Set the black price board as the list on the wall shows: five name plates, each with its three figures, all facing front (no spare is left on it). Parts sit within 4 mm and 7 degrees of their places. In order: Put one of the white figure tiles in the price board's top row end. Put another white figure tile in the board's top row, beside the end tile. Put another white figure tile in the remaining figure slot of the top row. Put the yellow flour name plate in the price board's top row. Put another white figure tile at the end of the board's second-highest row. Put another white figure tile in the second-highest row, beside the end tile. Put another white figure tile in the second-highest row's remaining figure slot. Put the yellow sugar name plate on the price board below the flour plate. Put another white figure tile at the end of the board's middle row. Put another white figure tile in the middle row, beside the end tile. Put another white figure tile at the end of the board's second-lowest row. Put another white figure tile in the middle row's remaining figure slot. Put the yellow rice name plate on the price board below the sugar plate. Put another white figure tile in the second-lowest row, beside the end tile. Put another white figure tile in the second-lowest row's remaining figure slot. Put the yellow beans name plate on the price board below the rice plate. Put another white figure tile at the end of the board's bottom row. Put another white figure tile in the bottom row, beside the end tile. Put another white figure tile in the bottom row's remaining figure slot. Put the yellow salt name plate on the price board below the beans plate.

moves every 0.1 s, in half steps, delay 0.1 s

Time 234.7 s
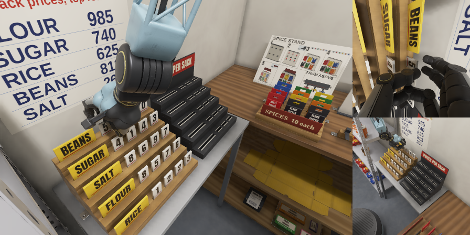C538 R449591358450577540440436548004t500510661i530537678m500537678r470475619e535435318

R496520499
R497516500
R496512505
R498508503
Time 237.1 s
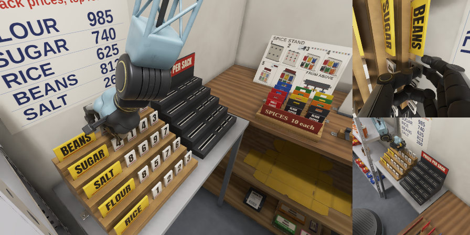C538 R448591358449577539440436547000t500507665i530533678m500529680r470475619e536434316

R536430512
R553438536
R562464563
R566490578e568494560
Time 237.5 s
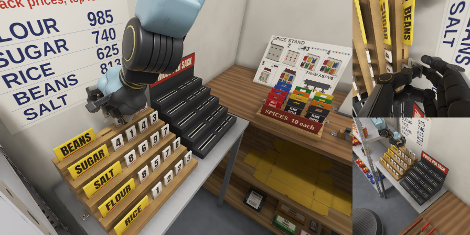C538 R456577363449576540440436547000t500507666i530533678m500529680r470475619e548424315

R565508586501500498500
R566510588504500498500
R565510586504500498500
R565512586505500496500
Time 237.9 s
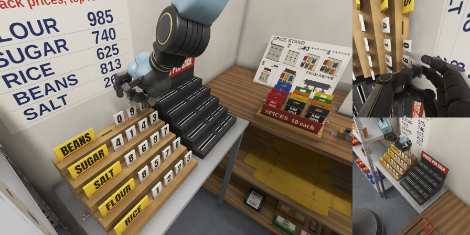C538 R470578380450577541439436546000t500507666i530533678m500529680r470475619e559426328

R565512586508502496500
R565512583508502496500
R565510583508502496500
R565510586509500495500
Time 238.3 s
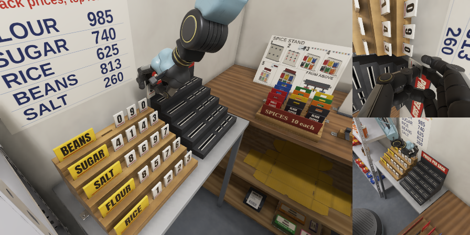C538 R484581399453576545437435544000t500507666i530533678m500529680r470475619e567429337

R565510586511500496500
R565512583511502496500e542520540
R565510586508502496500e544522541
R565510586508502496500e544522539
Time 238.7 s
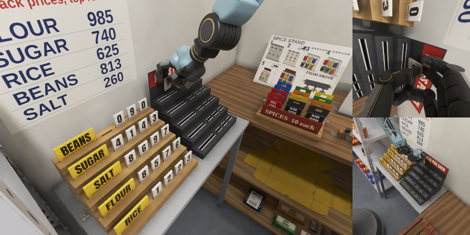C538 R498583417456574551435434539000t500507666i530533678m500529680r470475619e576433345

R565512583e546524538
R565512583504500498500e551528539
R565510586504500498500e559530541
R565510583
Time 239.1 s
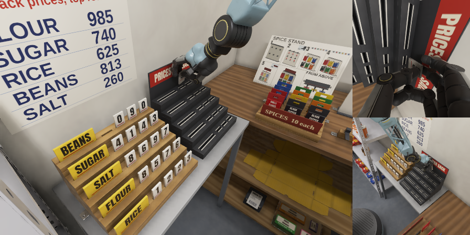C538 R512586435458573553434435537000t500507666i530533678m500529680r470475619e587439354

R558510572
R546508558
R529508540
R518508526
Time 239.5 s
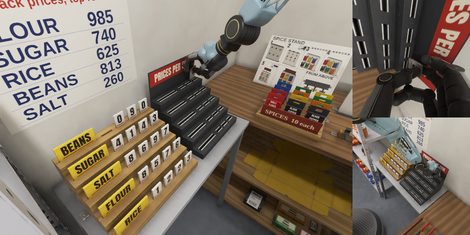C538 R524588450458573554434435537000t500507666i530533678m500529680r470475619e598445360

R510506510
R503502502
hold
hold
